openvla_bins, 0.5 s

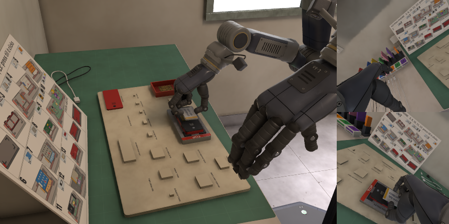R 54 8 913, -4 89 45, -96 10 -27, 17, tips 17 24 107, 18 68 108, 6 45 65, -10 41 58, -22 41 52. L 148 55 470, 0 84 55, 96 -15 23, 96, tips 15 12 123, 21 -106 124, 4 -106 125, -13 -107 122, -28 -104 102. Base. Camera 1350, 0 -84 -54

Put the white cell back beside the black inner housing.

125 127 138 128 128 128 6 128 128 128 128 128 128 128 128 128 128 128 128 128 128 128 128 128 128 128 128 128 255 128 128 128 128 128 128 128 128 128 128 128 128 128 128 128 128 128 128
